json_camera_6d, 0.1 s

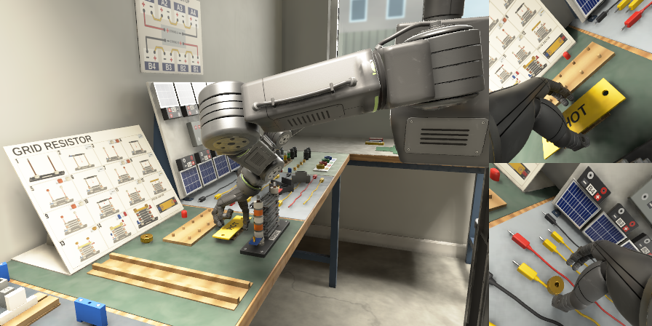R 21 70 1205, 3 98 21, -92 -6 39, 52, tips 13 7 105, 20 72 106, 5 71 105, -8 34 55, -18 33 50. L -31 162 920, 2 98 22, 92 7 -39, 58, tips 12 -4 105, 20 -75 105, 6 -75 105, -8 -34 56, -18 -33 50. Base. Camera 378, -2 -98 -22
{"right": {"position": [0.021, 0.070, 1.205], "rotation": [-0.391, 0.209, -0.896, -0.920, -0.057, 0.388], "gripper": 0.052, "thumb": [0.013, 0.007, 0.105], "index": [0.020, 0.072, 0.106], "middle": [0.005, 0.071, 0.105], "ring": [-0.008, 0.034, 0.055], "little": [-0.018, 0.033, 0.050]}, "left": {"position": [-0.031, 0.162, 0.920], "rotation": [0.393, -0.207, 0.896, 0.919, 0.066, -0.388], "gripper": 0.058, "thumb": [0.012, -0.004, 0.105], "index": [0.020, -0.075, 0.105], "middle": [0.006, -0.075, 0.105], "ring": [-0.008, -0.034, 0.056], "little": [-0.018, -0.033, 0.050]}, "base": [0.000, 0.000, 0.000]}

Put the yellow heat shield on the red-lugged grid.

{"right": {"position": [0.021, 0.072, 1.206], "rotation": [-0.397, 0.208, -0.894, -0.918, -0.066, 0.392], "gripper": 0.052, "thumb": [0.013, 0.007, 0.105], "index": [0.020, 0.072, 0.106], "middle": [0.005, 0.072, 0.105], "ring": [-0.009, 0.034, 0.055], "little": [-0.017, 0.033, 0.050]}, "left": {"position": [-0.031, 0.162, 0.920], "rotation": [0.393, -0.207, 0.896, 0.919, 0.066, -0.388], "gripper": 0.058, "thumb": [0.012, -0.004, 0.105], "index": [0.019, -0.075, 0.105], "middle": [0.006, -0.075, 0.105], "ring": [-0.008, -0.034, 0.056], "little": [-0.018, -0.033, 0.050]}, "base": [0.000, 0.000, 0.000]}
